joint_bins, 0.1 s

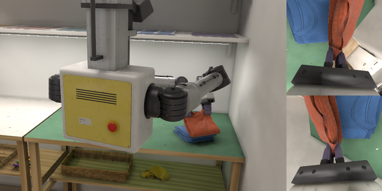R joints 97 20 -125 50 112 -97 -107, 632 -282 916, -38 -25 -89, 66 60 -45, 8. L joints 84 -10 -92 49 112 -77 9, 544 -188 916, -28 -35 -89, -66 -61 45, 10. Torso joints 358. Base. Camera -900 -477 1456, 90 34 -29, 36 -93 3

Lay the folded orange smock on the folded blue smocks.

124 124 129 119 128 127 125 16 127 128 128 125 127 128 124 21 128 128 128 128
